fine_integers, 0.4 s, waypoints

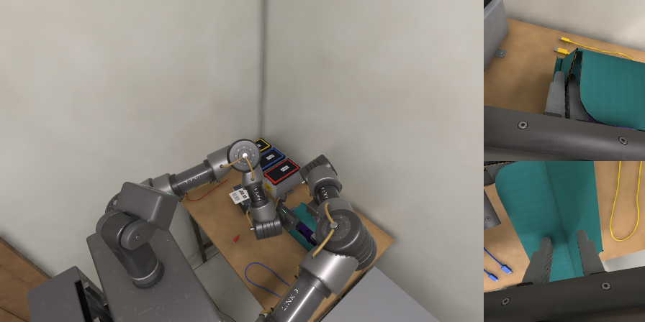R 618 -28 177, 14 1 -99, 99 5 14, 32. L 610 67 114, 89 4 -45, 4 -100 0, 2. Base. Camera 83 -337 1018, 40 59 -70, 81 -58 -3
61754,-2830,17672,20948,22036,1589,3154,60990,6711,11425,-26532,-554,-16374,233,0,0,0

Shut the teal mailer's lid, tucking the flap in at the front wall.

61801,-2794,17400,20955,22032,1573,3142,61008,6785,11322,-26655,-639,-16334,1631,15,0,-2
